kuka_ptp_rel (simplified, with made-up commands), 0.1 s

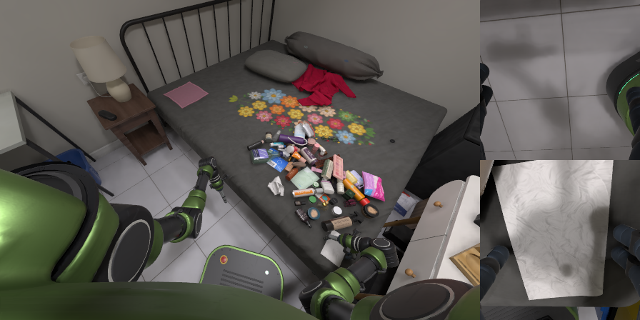R joints 50 -4 87 36 -100 67, 333 -425 15, 0 -1 -100, -44 -90 1, 101, tips 0 -59 145, 12 58 147, -12 58 147. L joints 10 13 63 24 -106 36, 483 247 -6, 5 0 -100, -69 -73 -3, 126, tips 0 75 145, 12 -74 147, -12 -74 147. Torso joints 453. Base. Camera 102 18 947, 55 14 -82, 25 -97 0

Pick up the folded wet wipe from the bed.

R: GRIP(91.3)
